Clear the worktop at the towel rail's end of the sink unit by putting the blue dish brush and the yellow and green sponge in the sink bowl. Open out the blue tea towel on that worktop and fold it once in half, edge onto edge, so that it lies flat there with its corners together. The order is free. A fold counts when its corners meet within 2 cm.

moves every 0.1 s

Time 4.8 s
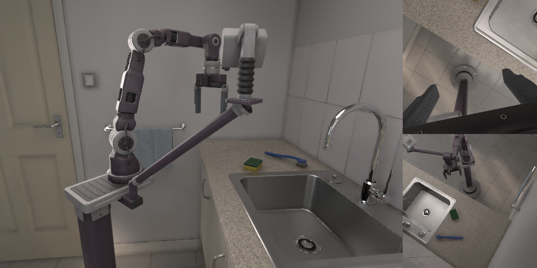C516 R509542469500600500578500437110e450479450

hold
R505510510502503498500
R514525526505508494500
R520535536508511491500
R522538539509512490500
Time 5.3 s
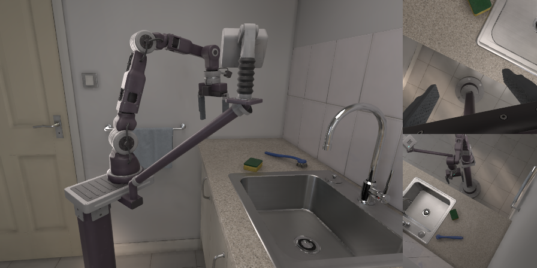C516 R515553480508599507570499429110e451479452

R525537537509512490500
R529536533509512491494
R534535527507505493500
R538534522505496495489
R542532516503489497500
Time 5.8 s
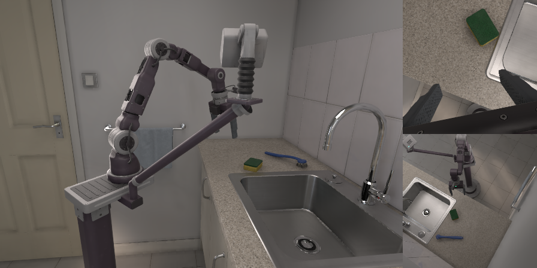C516 R530571495519597517565500424099e461484460

R546531511502487498494
R548531508502487498500
R549531508502487497495
R550531507502487497500
R550530507502487498500
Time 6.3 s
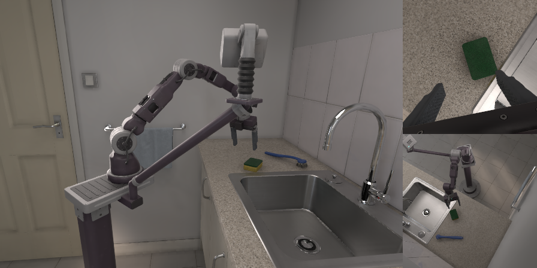C516 R555587500517596524581500441088e485500465

R538523505502491498500
R519512502501495498500
hold
hold
hold
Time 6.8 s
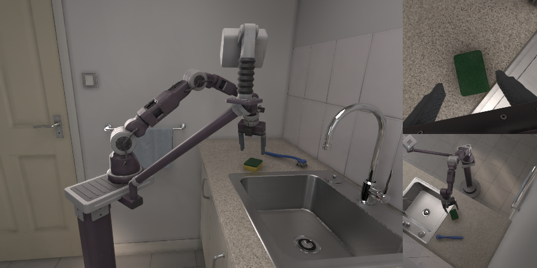C516 R562591501517595526585500447088e494509465

R502515502
R504531505
R505539506500501500500
R504536505
R503531504
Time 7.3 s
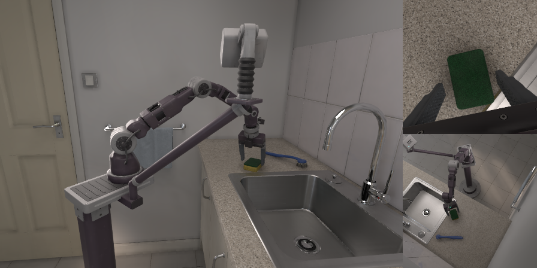C516 R563606503517595526584500446088e499516467

R503523504
R502513502
hold
R500500500
R500500500500500500462
hold
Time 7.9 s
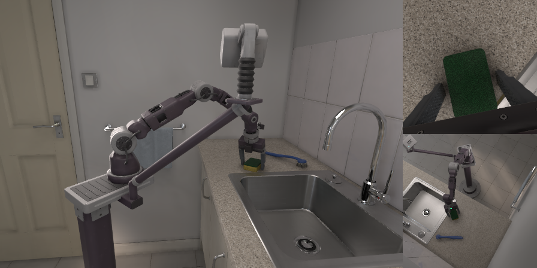C516 R564611504517595526584500446088e500520469

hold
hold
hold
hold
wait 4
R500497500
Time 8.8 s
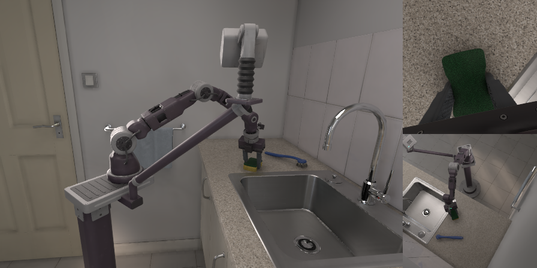C516 R564611504517595526584500446051e500520469

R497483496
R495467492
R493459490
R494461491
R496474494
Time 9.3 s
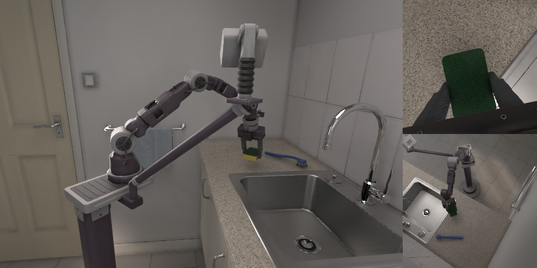C516 R562595500517595526584500446063e495510465

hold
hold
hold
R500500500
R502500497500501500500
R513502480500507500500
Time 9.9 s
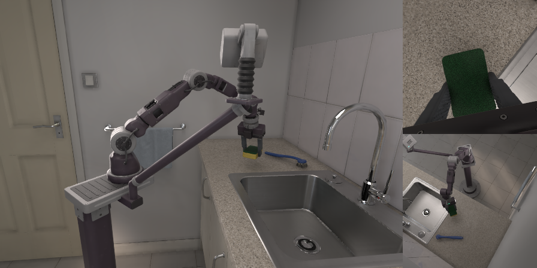C516 R562594499517595526584500446052e495509464

R524505462500513500500
R531506452500516501500
R532506450500517501500
R533507449499518500500
R532507450499518500500
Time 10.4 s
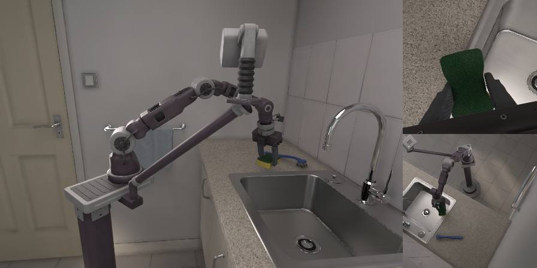C516 R577597477522595521567501425051e502517456

R530509453499518500500
R527512457499517500500
R522520465499513500500
R517529473500509499500
R511539484500505499500
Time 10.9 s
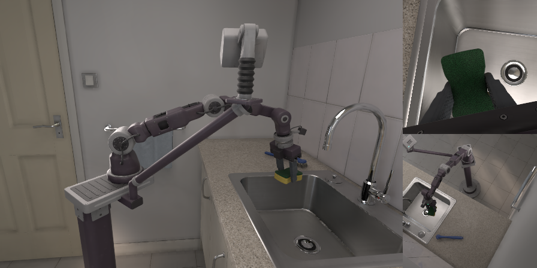C516 R590605457525596514546501411051e511532450

R506545492
R503549498
R501551500
R500552500
R500553500
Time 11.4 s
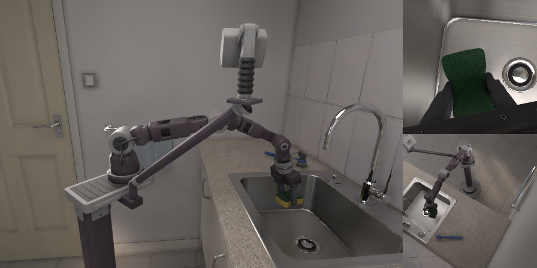C516 R591630455526596513544500410051e515546449

R500553500
R500550500
R500532500
hold
R500501501
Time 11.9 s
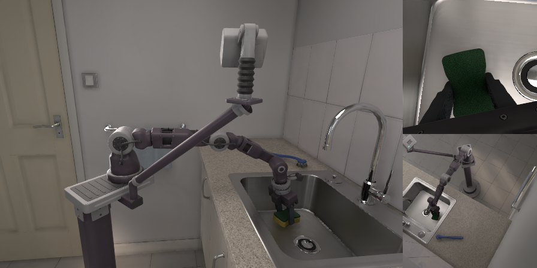C516 R591650455526596513544500410051e516562449

hold
R500500500
hold
R500501500
R500504500
R500505500
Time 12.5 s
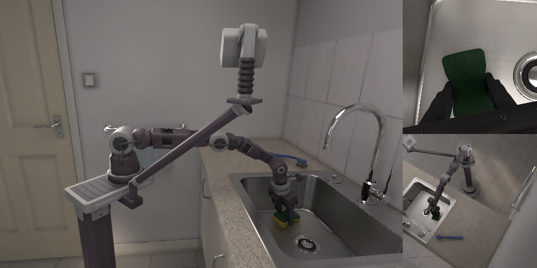C516 R591651455526596513544500410051e516562449

R500506500
R501506500
R500506500
R500506500
R500506500
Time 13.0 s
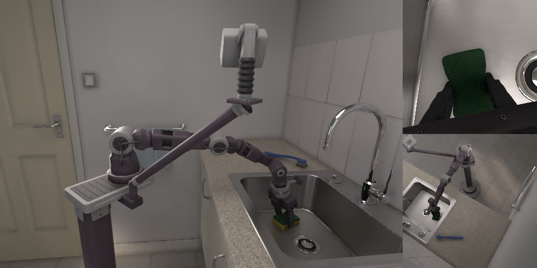C516 R591654455526596513544500410051e516565450

R500506500
R500506500
R500499500
hold
hold
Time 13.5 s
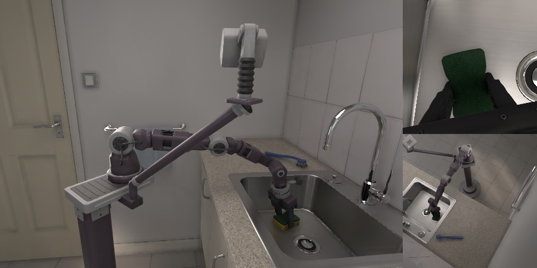C516 R591654455526596513544500410051e516566450

hold
hold
hold
R500500500500500500528
hold
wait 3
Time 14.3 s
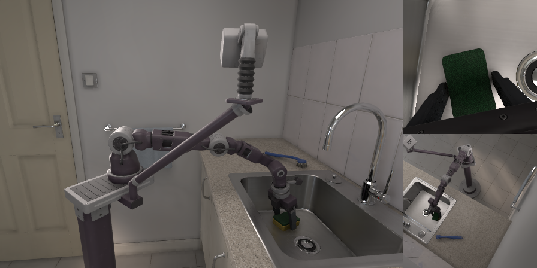C516 R591654455526596513544500410080e516566450

hold
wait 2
R500494500
R500474500
R500454500
R500444500
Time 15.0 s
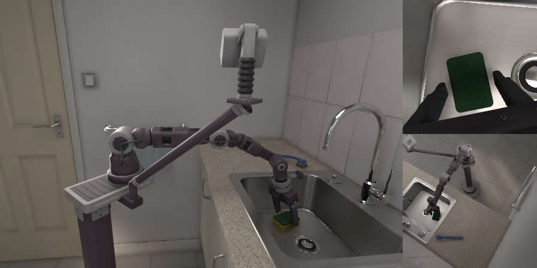C516 R592644455527595513544500410079e516557449

R500444500
R500445500
R500445501
R500446501
R500450502
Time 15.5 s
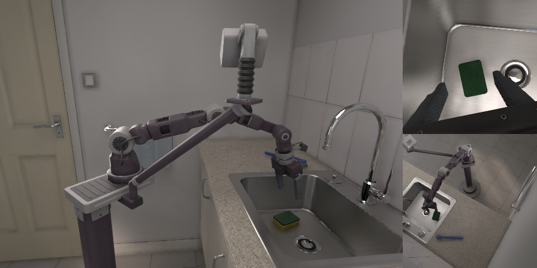C516 R592616456527595513544500410079e513538449

R501455505
R502462509501501500497
R502470514505506500500
R503477518509510499500
R505485521512513499497
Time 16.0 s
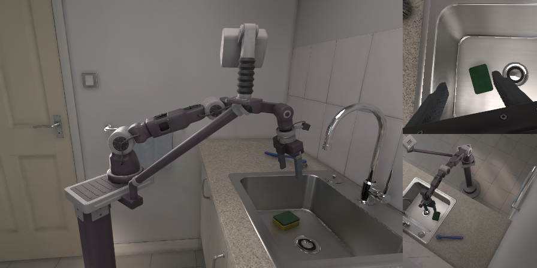C516 R592597461528594517537505407076e511532451

R506491524513514498493
R506495527513514498500
R506497528512514498497
R507499528512514498500
R507499527513514498496
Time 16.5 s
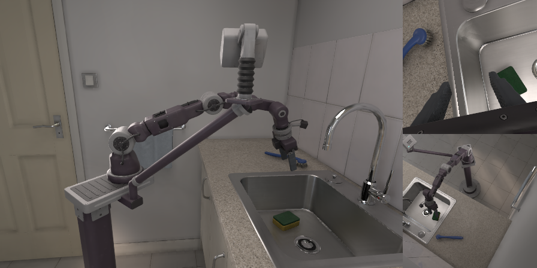C516 R595595475536589529513526404066e509528453

R507498527513514498500
R506498528513514498496
R506498528513514498500
R507498527513514498497
R507498527512514498500
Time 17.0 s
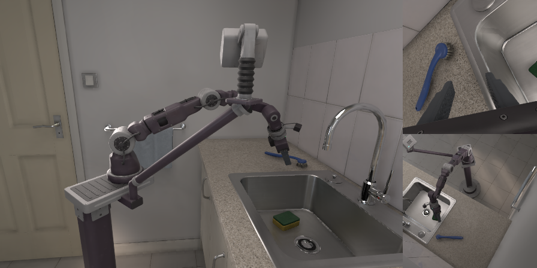C516 R598594489547580538491547412055e507525458

R507498527512514498496
R507498527513514498500
R507498527513514498496
R507498526512514498500
R506498527512514499497
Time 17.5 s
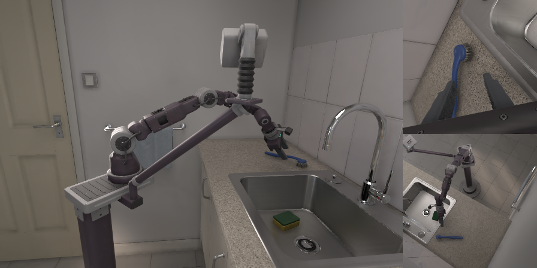C516 R601593503559570541472565429047e505525466

R506498527513515498500
R507497526513515498496
R507498526512514498500
R507498525512514498497
R507498525512514498500
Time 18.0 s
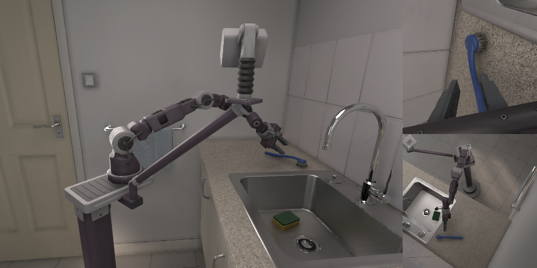C516 R604592516570560538458579455037e501530478

R506498523511513498500
R503498515507507498500
hold
hold
R500500500500500500500
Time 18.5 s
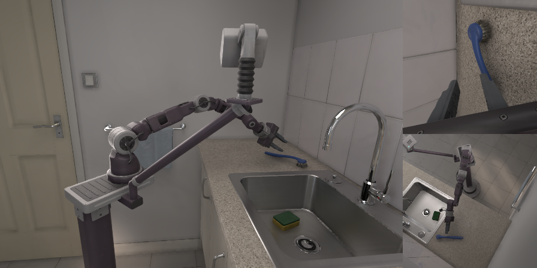C516 R606591522576554536455584468037e499534485

hold
hold
R506513501499499497500
R512524503499497494503
R515529504499497493500
R515525505499497493500
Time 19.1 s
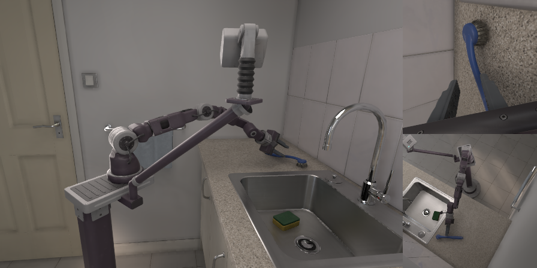C516 R610600524578549538462586466038e502542484

R515519505
R515512506
R513509509
R511509509500499500500e505558489
R507505504500500499500e504544488
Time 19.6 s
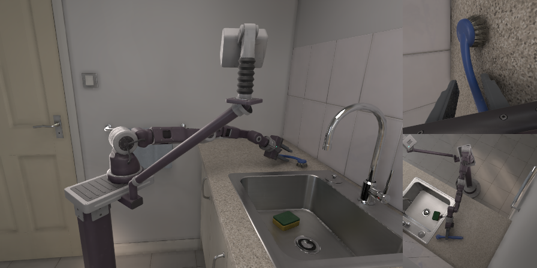C516 R617606527579548539465587465040e505566482

Re502520493
R502501499500500499495
hold
hold
hold
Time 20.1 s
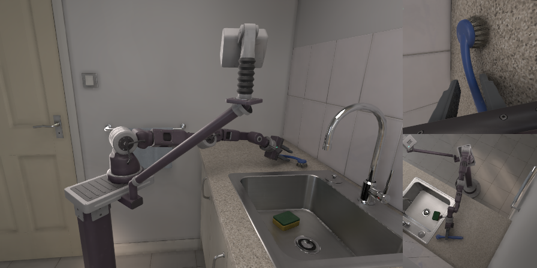C516 R617607527579547539465587465035e506572480

R501500500500500500495
hold
R501499500500500500495
hold
R501499500501500500495
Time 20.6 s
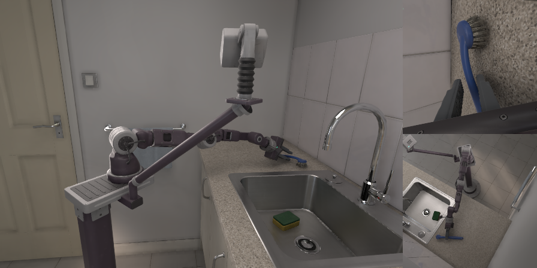C516 R617606527579547539465587465020e506572480

hold
R500500500500500500495
hold
R500500501500500500495
hold
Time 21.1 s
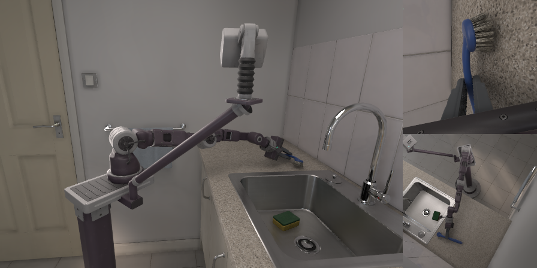C516 R617606527579547539465587465013e506572480

R500500500500500500496
hold
R500500500500500500496
R500500500
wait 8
R499499501e499492503
R497489500e498466510
R495477497499500500500
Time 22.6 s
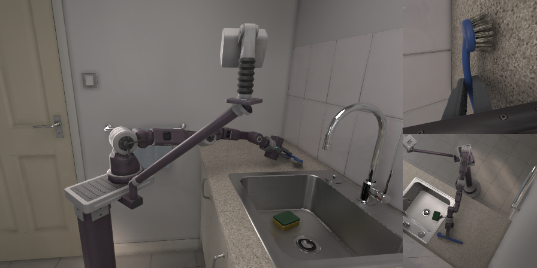C516 R617605527579547539466587466012e505567482

R492468495
R490464495
R489464496
R493476497
hold
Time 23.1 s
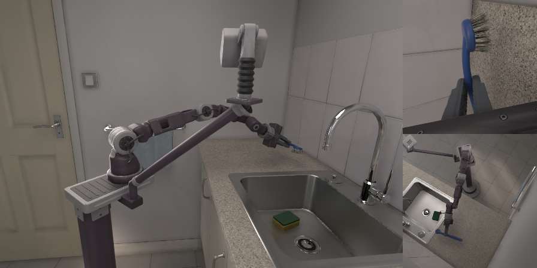C516 R613589525579547539465587465012e502542484

hold
hold
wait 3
R501500499
hold
hold
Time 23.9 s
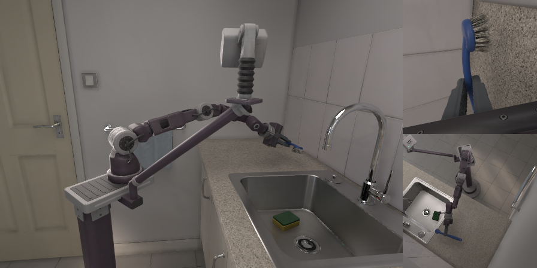C516 R613589525579547539465587465012e502542484

hold
R502503478500503500500
R504507455500507501500
R505508443500508501500
R505509443499509501500
R505509442499509501500
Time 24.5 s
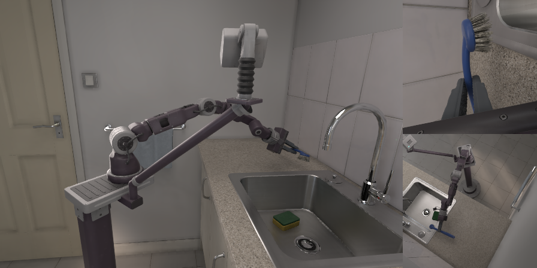C516 R615592504583548530461587469012e505535475

R504509443499509501500
R504509442499508501500
R505508443499508501500
R505509442499509501500
R504509443499509501500
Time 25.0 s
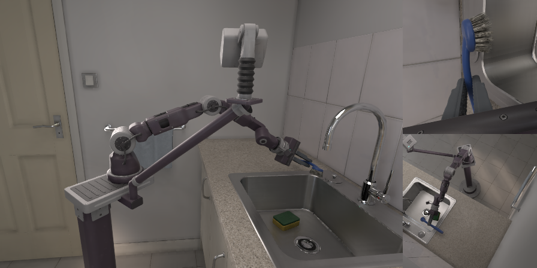C516 R619596475585549517456586474012e509532461

R504511443499509501500
R504513444499508502500
R503518446499508503500
R502523449499508503500
R501531458499507504500
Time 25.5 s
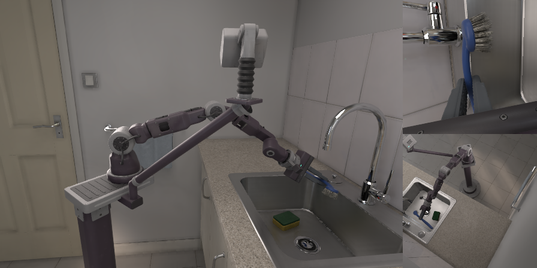C516 R621605447585553504449584479012e513537450

R501537469499505504500
R500544480499503503500
R499548488500502503500
R499550493500502503500
R499550494500502503500
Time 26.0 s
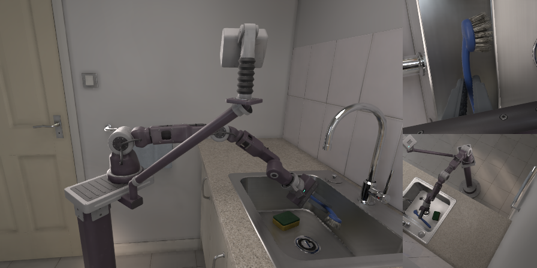C516 R622627437581558499443580482012e516555448

R499548495500501502500
R499543496500501502500
R500535496
R500526498
R500514499
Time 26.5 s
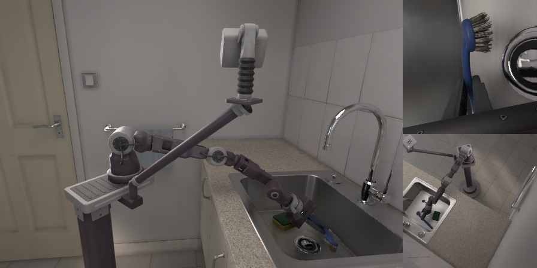C516 R621647435580560498440578483012e515579448

R500505499
hold
hold
hold
R499501500498500501522
hold
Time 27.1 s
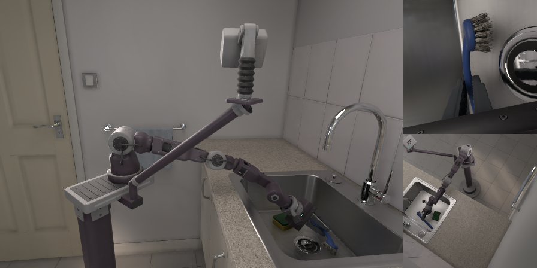C516 R622648435580560498440579484012e514581447

R499501500
hold
hold
hold
hold
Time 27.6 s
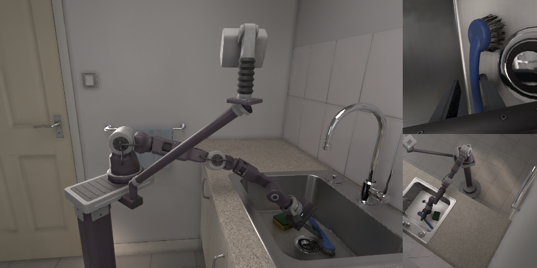C516 R621649435579561497440578482034e514582448

hold
hold
hold
R493493499499499503500
R480480501497497508500
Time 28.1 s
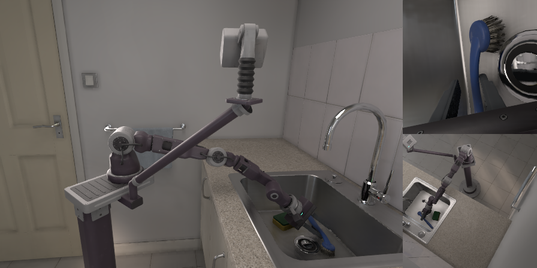C516 R620647434578563497438576481034e515578448

R471467508495493511500
R470459517493489511500
R473457521492485511500
R476456523491484510500
R476457524491484509500
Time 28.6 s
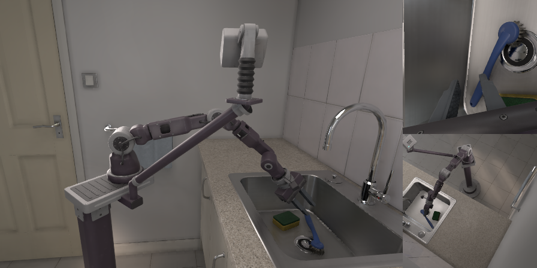C516 R606626443566575503434561457034e514542451

R475459525491484509500
R473463526491483508500
R471468529491482506500
R468473532492482504500
R465478534493481503500
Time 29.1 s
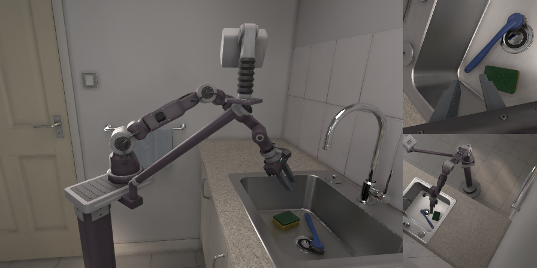C516 R591609457557581510446546430034e504521458

R463482535493481502500
R463484536493480502500
R463485536493481502500
R462485536493481502500
R461485537493481502500
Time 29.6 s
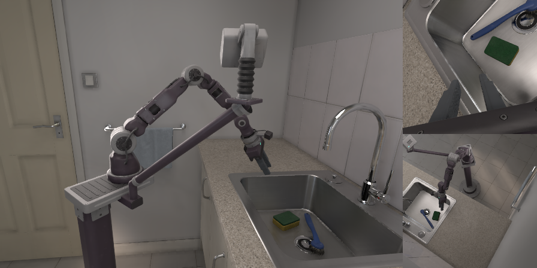C516 R571601474551584517472535411034e492505463

R462484536493480502500
R462485536493480502500
R461485536493480502500
R461485536493481502500
R461485536493481502500
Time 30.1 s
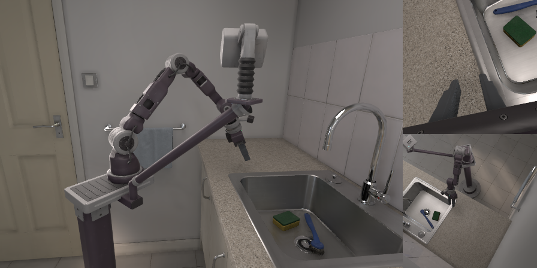C516 R551593492542588522504523403034e478495469

R461487535493481502500
R461489534493481502500
R460492534493481502500
R459495533493481502500
R459498531493481502500
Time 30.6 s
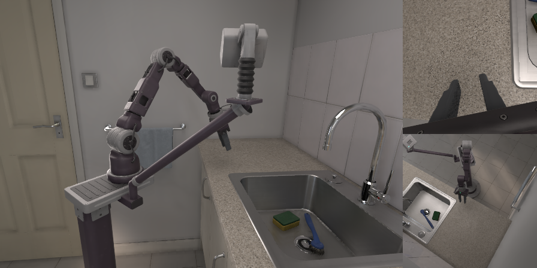C516 R530589508533592523536511407034e464490474

R458502530494482502500
R456506529494483503500
R455509528495485503500
R454512527495485504500
R453516527495485504500
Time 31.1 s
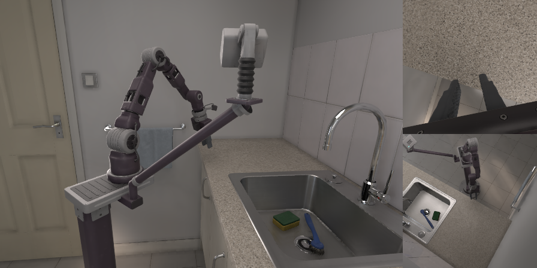C516 R507593522522595521561504421034e454489479

R452519525495485504500
R450522525495485503500
R451523524495486503497
R450525524495486504500
R450525523496485504500
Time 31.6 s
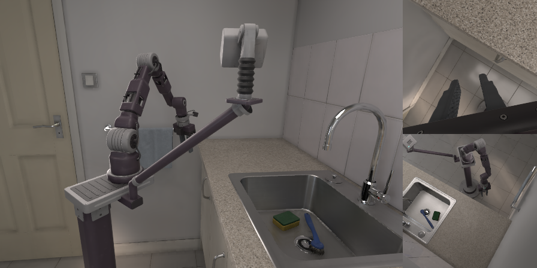C516 R481605534512598516579500438031e446494489

R450524523496485504500
R451524524495485504500
R451524524495485504500
R450525523495485504500
R451524523495486504500
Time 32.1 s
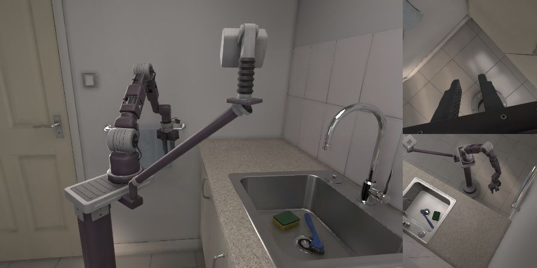C516 R456617545503600509592500461031e438503501

R462519518496489503500
R481509509
R495502502
hold
hold
hold
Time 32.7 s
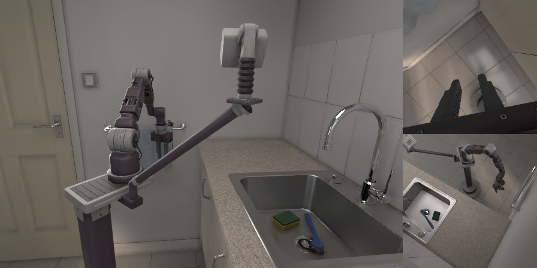C516 R448621549501600506595501468031e435507505

R499502503501499500500
R494508508503497501500
R486516516506495502500
R477524524509492503500
R467531531513490504500
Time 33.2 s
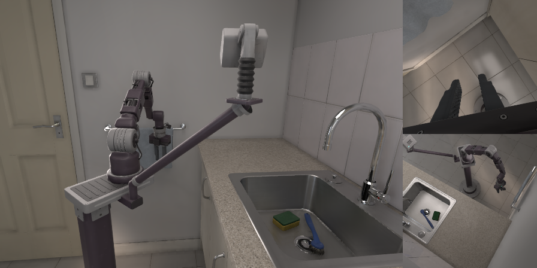C516 R443627555498599513597506475031e434512509

R458536536516488506500
R448538537519488508500
R440537537522488510500
R434533534524490511500
R431528530525492512500
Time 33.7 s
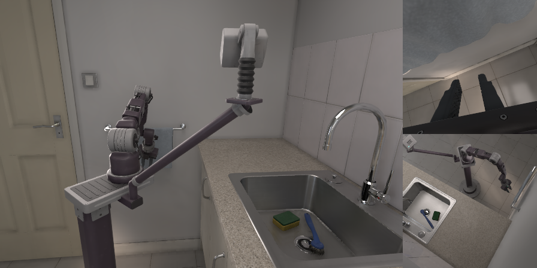C516 R415646572478588542597524500031e431530519

R431521524526495514500
R436514518527498514500
R444507512526501514500e498554509
R455501506524505513500e500553506
R468496501522508512500e500551502
